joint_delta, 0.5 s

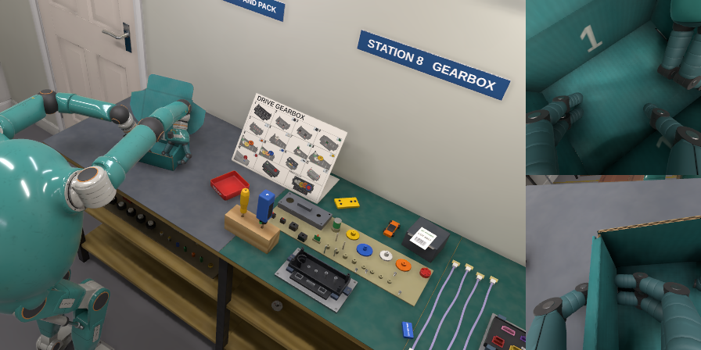R joints 125 23 -146 28 154 -108 -84, 558 -197 12, -58 -23 -78, -18 97 -15, 6, tips 0 -13 129, 12 9 129, -12 11 128. L joints 107 36 -69 96 -119 80 -36, 568 -49 22, 40 -17 -90, -48 -87 -5, 84, tips 0 51 145, 12 -50 147, -12 -50 146. Torso joints 359. Base. Camera -694 -1099 1273, 71 29 -64, 44 -89 9

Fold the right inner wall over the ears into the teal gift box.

R581620595732426658575495t500506496i500498499m500500501 L487498490500496492499496t500498500i500500500m500506501 B500500500
